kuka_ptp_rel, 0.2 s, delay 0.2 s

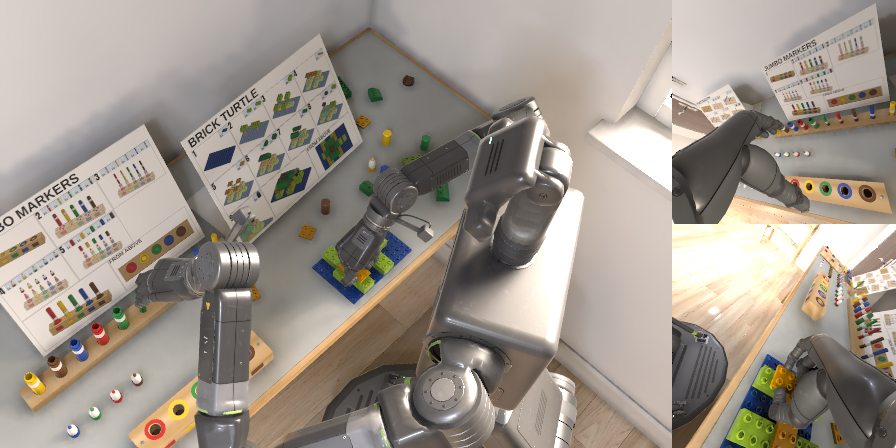R joints -7 55 -34 128 49 -50 -19, 236 -161 39, -1 1 -100, 43 90 0, 16, tips 17 25 107, 18 67 108, 6 45 63, -10 42 56, -22 42 51. L joints 66 33 -48 117 45 -107 57, 469 136 336, 0 0 -100, -100 0 0, 96, tips 15 12 123, 21 -106 124, 4 -106 125, -13 -107 122, -28 -104 102. Torso joints 371. Base. Camera 92 596 1455, 14 -51 -85, -95 -32 4

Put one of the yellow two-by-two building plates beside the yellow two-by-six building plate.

R: PTP_REL {A1 -0.02, A2 -0.05, A3 -0.18, A4 -0.65, A5 0.21, A6 0.50, A7 -0.55}
R: GRIP(0.7)
